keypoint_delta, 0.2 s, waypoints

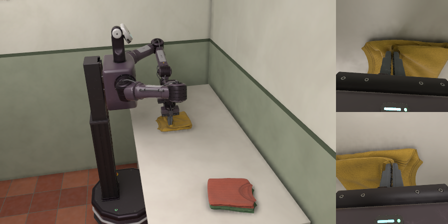R -11 1033 1682, -2 99 13, -99 0 -17, 2. L -35 1032 1824, 2 99 -14, 99 0 17, 4. Base. Camera 1087, -1 49 87, 100 2 0

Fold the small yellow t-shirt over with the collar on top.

R490504497496500501504500503 L497506500498500499506500501 B500500500
